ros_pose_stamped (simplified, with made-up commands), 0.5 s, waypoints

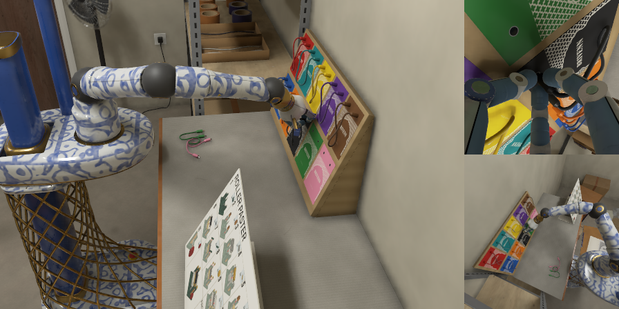R 727 -44 179, 55 47 -69, -76 63 -17, 9, tips 0 -14 147, 11 4 149, -11 4 148. Base. Camera 326 -1332 963, 10 81 -57, 99 -13 -1
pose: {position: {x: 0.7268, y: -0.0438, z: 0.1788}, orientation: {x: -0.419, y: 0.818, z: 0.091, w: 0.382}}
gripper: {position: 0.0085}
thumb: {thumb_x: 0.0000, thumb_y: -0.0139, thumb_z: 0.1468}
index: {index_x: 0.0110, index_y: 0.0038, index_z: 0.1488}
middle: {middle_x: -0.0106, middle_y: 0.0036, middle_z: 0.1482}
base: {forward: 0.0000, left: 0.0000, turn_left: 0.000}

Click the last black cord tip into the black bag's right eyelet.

pose: {position: {x: 0.7288, y: -0.0435, z: 0.1777}, orientation: {x: -0.418, y: 0.819, z: 0.090, w: 0.383}}
gripper: {position: 0.0189}
thumb: {thumb_x: 0.0000, thumb_y: -0.0203, thumb_z: 0.1468}
index: {index_x: 0.0168, index_y: 0.0081, index_z: 0.1480}
middle: {middle_x: -0.0169, middle_y: 0.0076, middle_z: 0.1474}
base: {forward: 0.0002, left: 0.0006, turn_left: 0.000}
